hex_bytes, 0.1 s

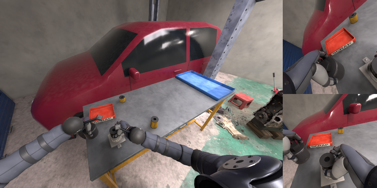R -168 564 329, -70 72 -3, -4 0 100, 47, tips 14 18 124, 21 80 125, 4 79 125, -12 75 122, -27 77 109. L -323 547 333, 0 100 0, 45 0 -89, 69, tips 16 -6 125, 21 -90 125, 4 -90 125, -13 -84 122, -28 -85 109. Base. Camera 656, 0 62 79, 100 0 0

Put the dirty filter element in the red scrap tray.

8207FF7E8800800800AAE8008008008008008008008008008007F28008007F280080080080080080080070B800800800800800800800800800800800800800800800800800800
